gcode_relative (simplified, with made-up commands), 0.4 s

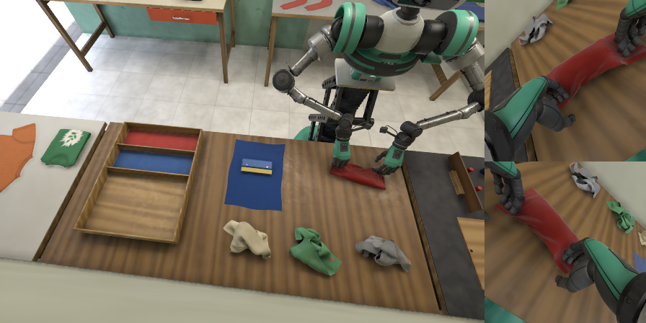R 395 -95 20, -15 7 -99, 98 15 -14, 35, tips 15 21 124, 21 72 125, 4 72 125, -13 73 122, -28 75 109. L 405 89 19, -14 -7 -99, -98 14 13, 37, tips 15 -21 124, 21 -73 125, 4 -72 125, -12 -73 121, -28 -75 109. Base. Camera 976 -518 962, -47 -5 -88, -12 99 1

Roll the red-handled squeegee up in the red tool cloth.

T1 G91 G1 X-1.2 Y-0.6 Z8.2 A0.0 B-0.4 C0.0 S48.5
T1 M100 (thumb) 0.1 -6.1 0.0
T1 M100 (index) 0.0 6.0 1.0
T1 M100 (middle) -0.8 8.3 0.6
T1 M100 (ring) 0.1 5.8 0.0
T1 M100 (little) -0.1 5.9 0.0
T2 G91 G1 X-0.6 Y0.9 Z6.8 A0.1 B-0.7 C0.0 S48.3
T2 M100 (thumb) 0.0 5.1 0.0
T2 M100 (index) -0.1 -5.1 0.0
T2 M100 (middle) 0.0 -7.6 -0.4
T2 M100 (ring) -0.1 -5.7 0.1
T2 M100 (little) -0.1 -5.9 0.0
